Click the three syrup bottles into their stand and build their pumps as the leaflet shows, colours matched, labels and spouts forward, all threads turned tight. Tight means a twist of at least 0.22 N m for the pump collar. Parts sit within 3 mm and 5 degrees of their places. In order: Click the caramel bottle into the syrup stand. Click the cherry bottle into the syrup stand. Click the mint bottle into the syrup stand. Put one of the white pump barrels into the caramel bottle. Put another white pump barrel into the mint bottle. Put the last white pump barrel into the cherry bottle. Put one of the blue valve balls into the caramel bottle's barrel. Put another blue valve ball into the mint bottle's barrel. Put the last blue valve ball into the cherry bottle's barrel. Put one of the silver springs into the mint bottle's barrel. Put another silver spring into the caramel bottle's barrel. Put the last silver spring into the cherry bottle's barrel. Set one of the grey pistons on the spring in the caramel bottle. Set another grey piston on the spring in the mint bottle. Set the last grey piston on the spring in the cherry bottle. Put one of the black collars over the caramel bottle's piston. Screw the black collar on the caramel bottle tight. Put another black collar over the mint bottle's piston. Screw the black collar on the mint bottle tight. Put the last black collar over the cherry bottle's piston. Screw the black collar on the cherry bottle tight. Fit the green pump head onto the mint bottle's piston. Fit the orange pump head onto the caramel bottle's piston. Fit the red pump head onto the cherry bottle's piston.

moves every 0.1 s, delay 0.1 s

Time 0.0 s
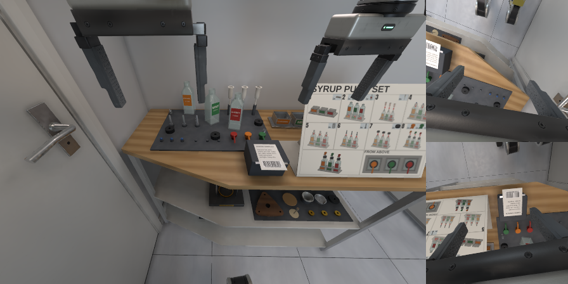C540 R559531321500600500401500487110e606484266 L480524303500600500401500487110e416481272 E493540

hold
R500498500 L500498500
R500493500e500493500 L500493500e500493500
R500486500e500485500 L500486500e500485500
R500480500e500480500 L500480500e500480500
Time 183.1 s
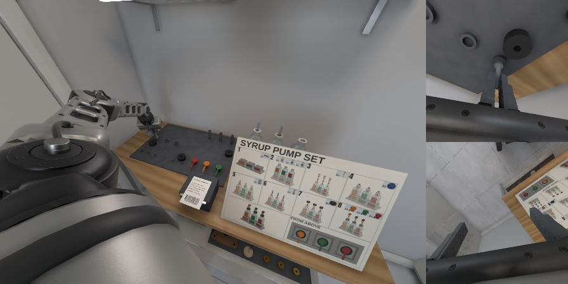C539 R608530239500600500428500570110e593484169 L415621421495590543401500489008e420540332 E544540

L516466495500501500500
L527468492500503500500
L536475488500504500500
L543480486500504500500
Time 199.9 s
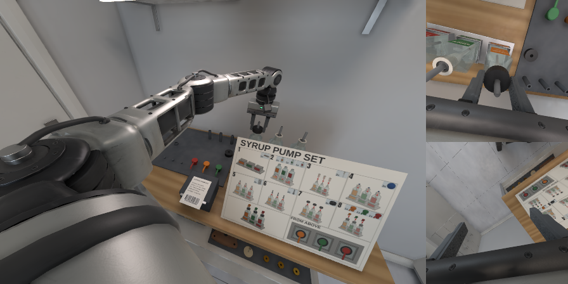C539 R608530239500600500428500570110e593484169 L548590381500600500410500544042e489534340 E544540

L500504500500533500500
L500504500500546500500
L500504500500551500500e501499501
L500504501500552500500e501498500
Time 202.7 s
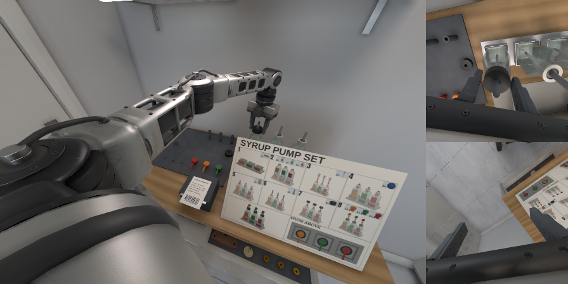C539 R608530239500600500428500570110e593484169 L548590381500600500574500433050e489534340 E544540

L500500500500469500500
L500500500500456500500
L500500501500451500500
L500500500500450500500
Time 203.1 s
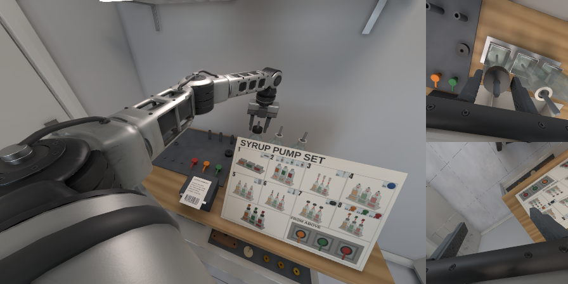C539 R608530239500600500428500570110e593484169 L548590381500600500599500489050e489534339 E544540

L500500500500450500500e499496500
L500500500500451500500
L500499500500451500500
L500500500500450500500
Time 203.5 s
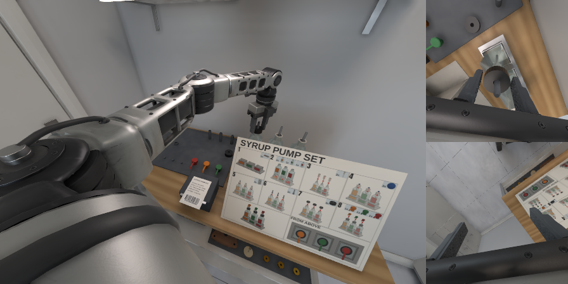C539 R608530239500600500428500570110e593484169 L548590381500600500580500561050e489534340 E544540

L499500500500450500500
L499500500500450500500
L500500500500450500500e500498500
L500500500500451500500
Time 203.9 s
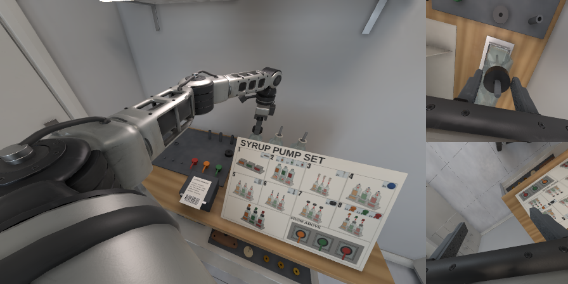C539 R608530239500600500428500570110e593484169 L548590381500600500524500597050e489534340 E544540

L501500500500451500500
L500501500500450500500
L500500500500450500500
L500499500500450500500e500497500
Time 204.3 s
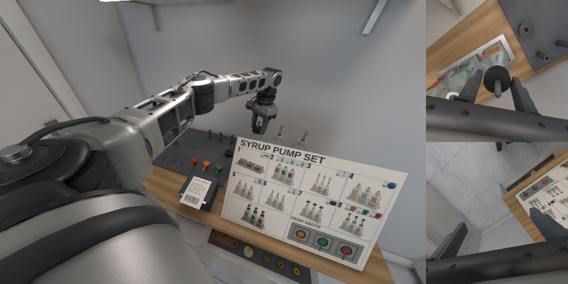C539 R608530239500600500428500570110e593484169 L548590381500600500442500582050e489534340 E544540

L500500500500451500500
L500500500500451500500
L500500500500450500500
L500500500500450500500
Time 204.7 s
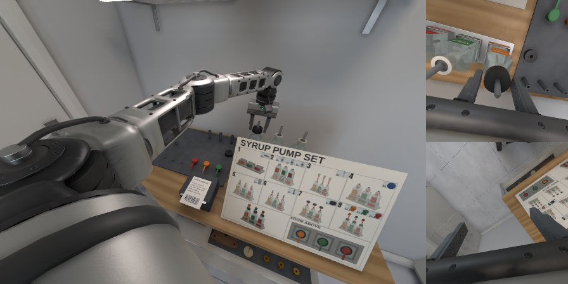C539 R608530239500600500428500570110e593484169 L548590381500600500402500519050e490534339 E544540

L500500499500450499500e498498502
L500500500500451500500
L499499500500451500500
L500500500500450500500
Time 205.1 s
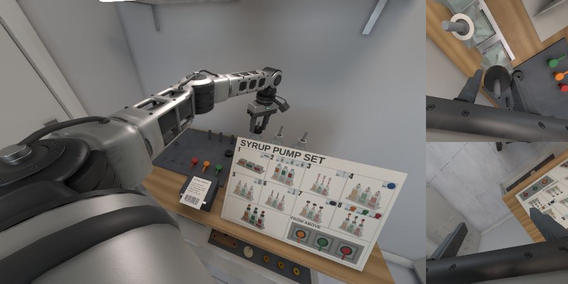C539 R608530239500600500428500570110e593484169 L548590381500600500411500455050e489534340 E544540

L500500500500450500500
L500500500500453500500e499497500
L500500500500464500500
L500500500500476500500
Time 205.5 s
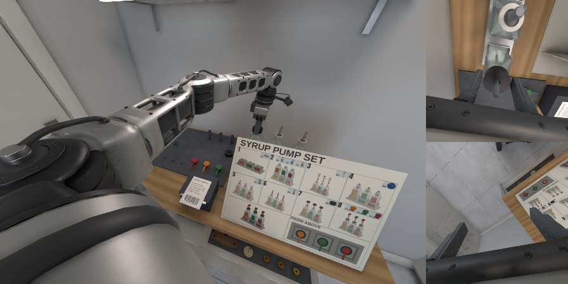C539 R608530239500600500428500570110e593484169 L548590381500600500468500405050e489533340 E544540

L500500500500488500500
L500500500
hold
L500500500500500500488
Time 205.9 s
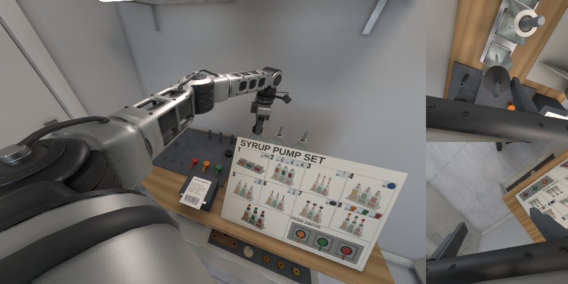C539 R608530239500600500428500570110e593484169 L548590381500600500478500402050e489533340 E544540

hold
hold
hold
L500501500500502500494
L500502500500508500500
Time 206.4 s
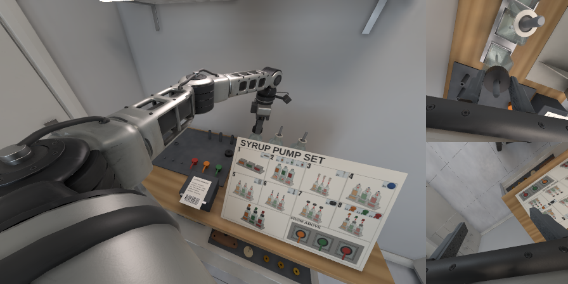C539 R608530239500600500428500570110e593484169 L548590381500600500478500402042e489533340 E544540

L500504500500517500500
L500504500500532500500
L500504500500544500500
L500504500500549500500
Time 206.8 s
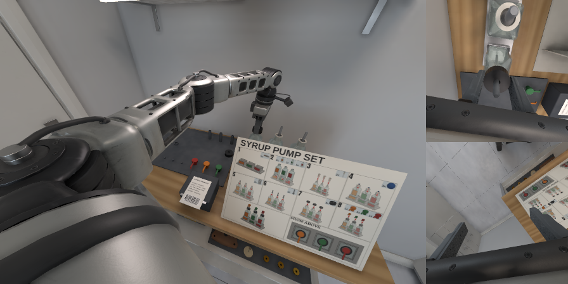C539 R608530239500600500428500570110e593484170 L548590381500600500445500417042e489534340 E544540

L500504500500550500500
L500504500500551500500e501499501
L500504500500551500500e501498501
L500504500500550500500
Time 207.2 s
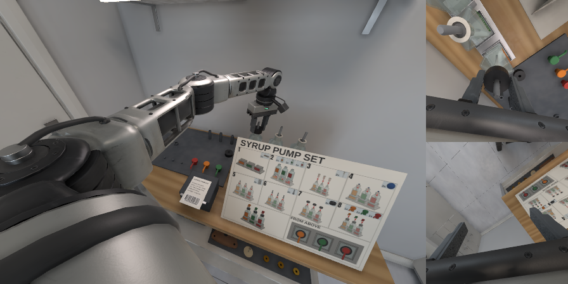C539 R608531239500600500428500570110e594484170 L548590381500600500401500487042e489534340 E544540

L500504500500550500500
L500504500500551500500
L500504500500551500500
L500504500500550500500
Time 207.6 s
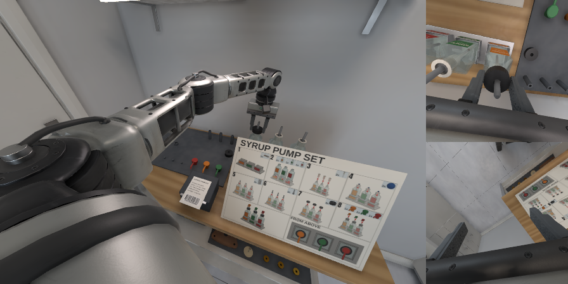C539 R608530239500600500428500570110e594484170 L548590381500600500420500559042e489534340 E544540

L500504500500550500500e501500501
L500504500500551500500e501498501
L500504500500551500500
L500504500500550500500
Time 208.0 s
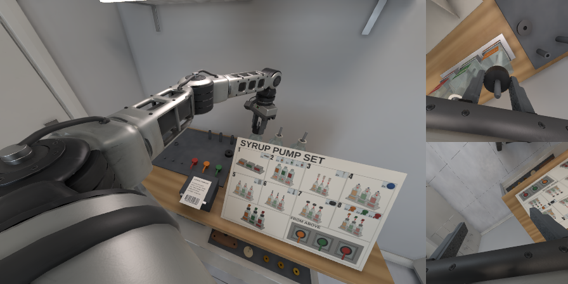C539 R608531239500600500428500570110e594484170 L548591381500600500474500596042e489534340 E544540

L500504500500550500500
L500504500500551501500
L500504500500551501500
L500504500500550500500e501499501
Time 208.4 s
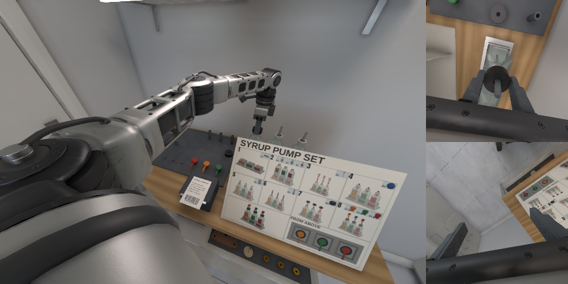C539 R608531239500600500428500570110e594484170 L548591381500600500548500588042e489535340 E544540

L500504500500550500500e501499501
L500504500500551500500e499502500
L500504500500551500500e499502500
L500504500500550500500e499500500
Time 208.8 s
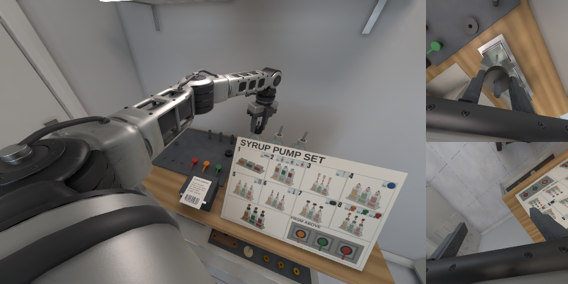C539 R608531239500600500428500570110e593484169 L548591381500600500598500521042e489534340 E544540

L500504500500547500500
L500504500500529500500
L500504500500510500500
hold
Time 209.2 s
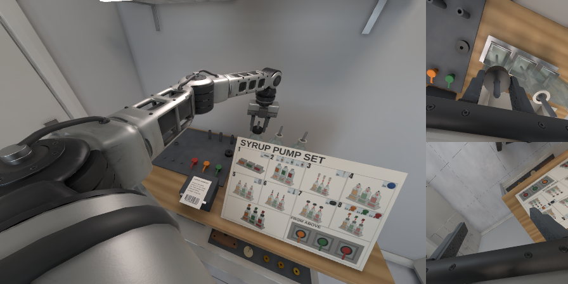C539 R608530239500600500428500570110e593484170 L548590381500600500597500477042e489534340 E544540

L500504500500501500500
hold
L500504500500504500500
L500504500500521500500
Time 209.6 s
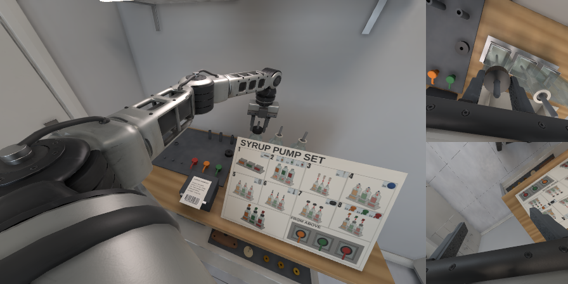C539 R608530239500600500428500570110e593484170 L548591381500600500597500474042e489534340 E544540

L500504500500538500500
L500503500500536500500
L500502500500524500500
L500502500500512500500
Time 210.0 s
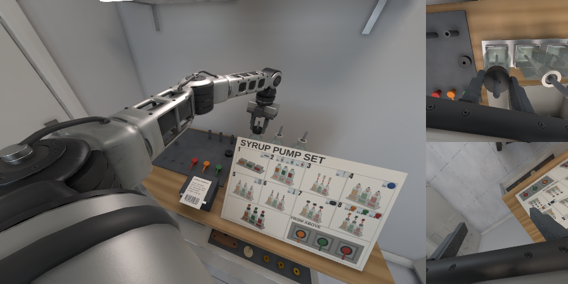C539 R608530239500600500428500570110e593484170 L548591381500600500577500436042e489534340 E544540

hold
hold
L500502500500500500510
L500502500500500500508
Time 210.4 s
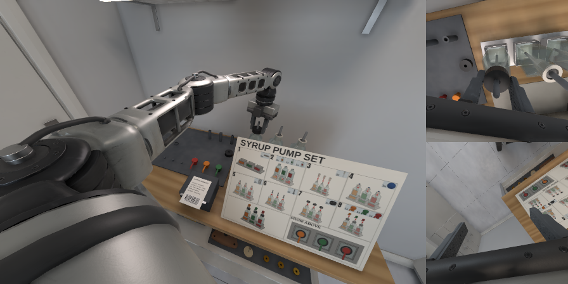C539 R608530239500600500428500570110e593484169 L548591381500600500572500431052e489534340 E544540

L500501500500499500500
L500499500500492500500
L500499500500483500500
L500500500500469500500e502497501
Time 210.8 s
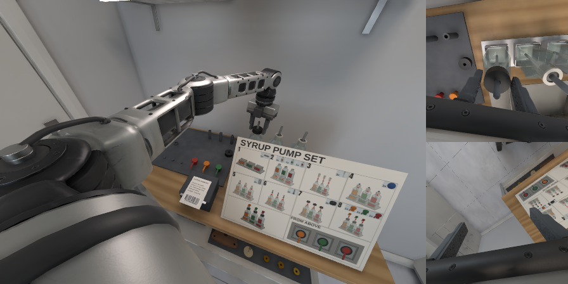C539 R608530239500600500428500570110e593484169 L548591381500600500578500438050e489535340 E544540

L500500500500457500500
L501499500500451500500
L500500500500450500500
L500501500500451500500
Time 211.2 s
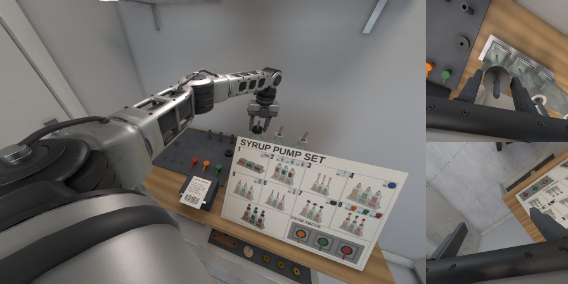C539 R608530239500600500428500570110e593484169 L548590381500600500600500508050e489534340 E544540

L500500500500450500500e500498500
L500500500500450500500
L500500500500451500500
L500501500500451500500
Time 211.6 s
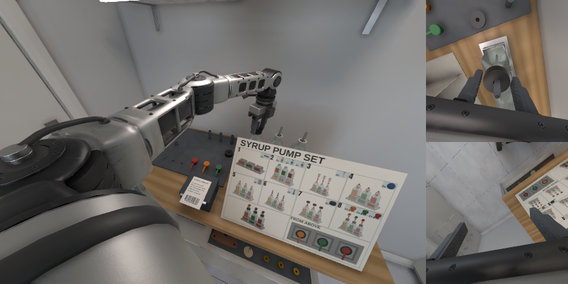C539 R608530239500600500428500570110e593484169 L548591381500600500567500575050e489534340 E544540

L500500500500450500500
L500499500500450500500e500497500
L500499500500450500500
L500499500500450500500
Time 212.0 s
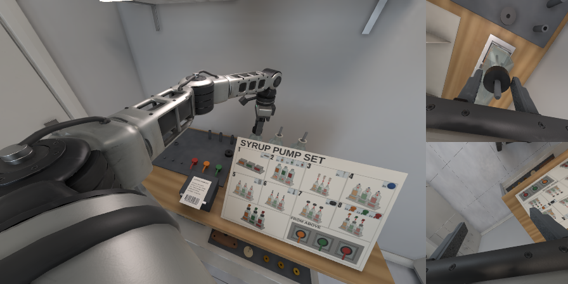C539 R608530239500600500428500570110e593484169 L548591381500600500506500600050e489534340 E544540

L500501500499451500500
L500501500500451500500
L500500500500450500500e499498500
L499499500500450500500
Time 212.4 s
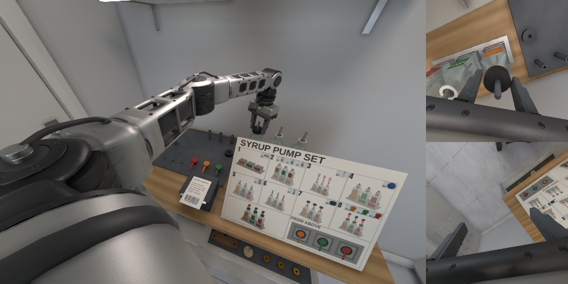C539 R608530239500600500428500570110e593484169 L548591381500600500428500570050e489534339 E544540

L499499500500450500500
L500501500500451500500
L500500500500451500500
L500500500500450500500e499497500
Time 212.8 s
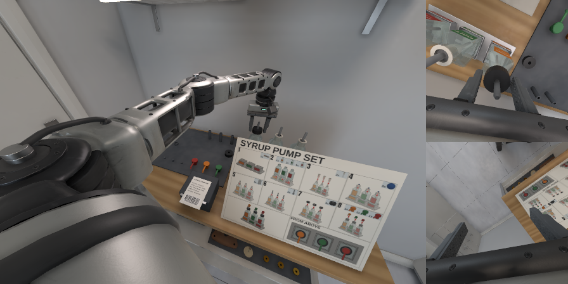C539 R608531239500600500428500570110e593484169 L548591381500600500401500510050e489535339 E544540

L500500500500450500500
L500499500500450500500
L500500500500450500500
L500500500500451500500
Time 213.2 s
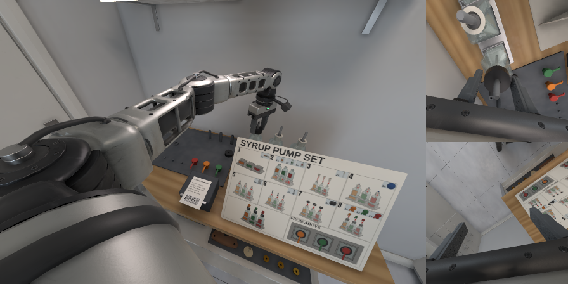C539 R608530239500600500428500570110e593484169 L548591381500600500428500431050e489534340 E544540

L500500500500453500500
L500500500500463500500e499498500
L500500500500476500500
L500500500500489500500
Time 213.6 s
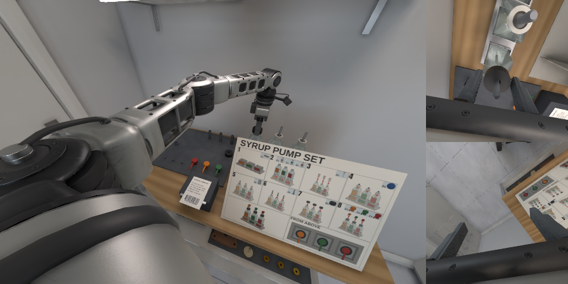C539 R608531239500600500428500570110e593484169 L548591381500600500476500403050e489534340 E544540

L500500500500497500500
hold
L500500500500500500488
hold
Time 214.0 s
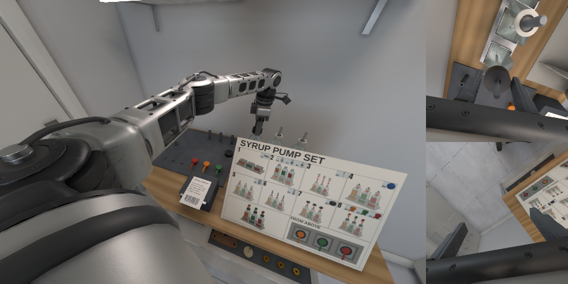C539 R608531239500600500428500570110e593484169 L548591381500600500479500402048e489534340 E544540

hold
hold
L500501500500502500500
L500502500500508500494
L500504500500517500500
